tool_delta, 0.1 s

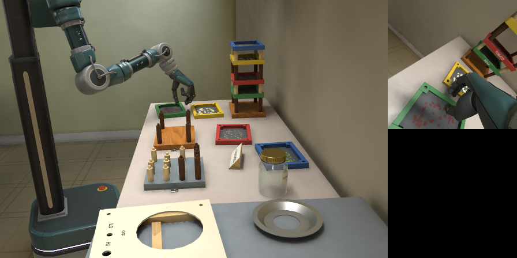R -70 424 1567, -14 99 -3, 98 14 16, 24, tips 15 27 125, 24 66 125, 7 66 125, -10 40 66, -22 39 60. Base. Camera 469, -1 33 94, 100 4 0

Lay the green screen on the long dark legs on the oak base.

R500501504500500500499t500500500i500500500m500500500r500500500l500500500
